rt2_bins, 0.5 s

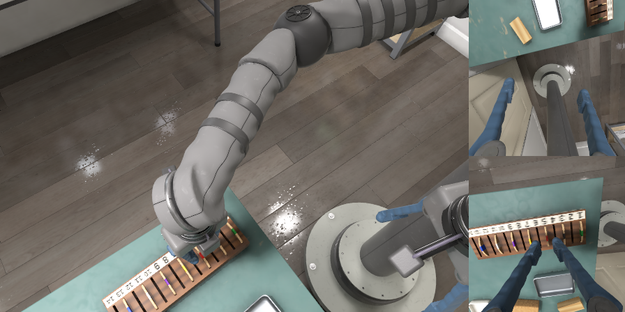R 664 -125 88, 0 0 -100, -97 -24 0, 23. L 412 61 272, 0 0 -100, -20 -98 0, 124. Camera 694 58 774, -22 -44 -87, -91 41 3

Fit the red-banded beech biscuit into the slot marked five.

0 128 128 153 129 129 128 111 128 128 128 128 128 128 0
